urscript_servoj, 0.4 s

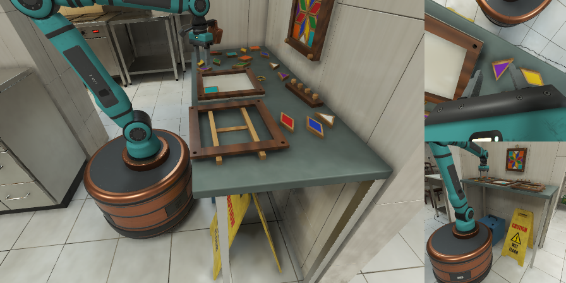R joints -11 -21 123 -1 78 -26, 430 71 915, 0 -1 -100, -61 79 -1, 57. Camera 396 -921 1232, 4 78 -63, 99 -10 -6
servoj([-0.1990, -0.3650, 2.1505, -0.0130, 1.3578, -0.4604])
rq_move(122)

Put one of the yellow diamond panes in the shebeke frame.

servoj([-0.4614, -0.3140, 2.1228, -0.0002, 1.3363, -0.5048])
